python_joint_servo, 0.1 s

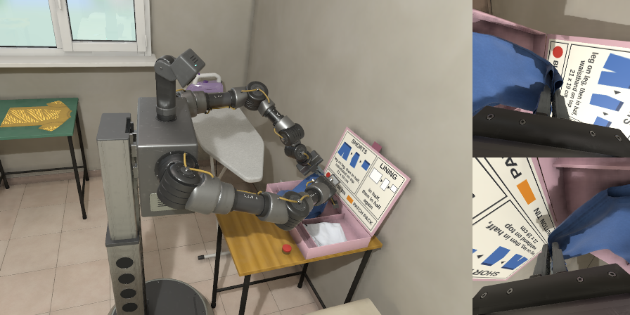R joints 69 4 -75 49 -25 -5 6, 773 74 160, 56 66 -49, -67 2 -74, 7. L joints 97 12 -124 77 -42 -32 64, 761 150 176, 76 5 -65, 65 -2 76, 6. Torso joints 774. Base. Camera 4 -1035 1049, 23 82 -53, 97 -22 9
right.servo_j([1.198, 0.068, -1.311, 0.847, -0.441, -0.080, 0.101])
right.gripper.move(0.007)
left.servo_j([1.701, 0.206, -2.171, 1.345, -0.736, -0.567, 1.120])
left.gripper.move(0.006)
torso.move(0.774)
base.move(0.000, 0.000, 0.000)

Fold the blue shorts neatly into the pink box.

right.servo_j([1.211, 0.022, -1.322, 0.737, -0.417, -0.030, 0.072])
right.gripper.move(0.005)
left.servo_j([1.667, 0.217, -2.138, 1.290, -0.697, -0.570, 1.030])
left.gripper.move(0.004)
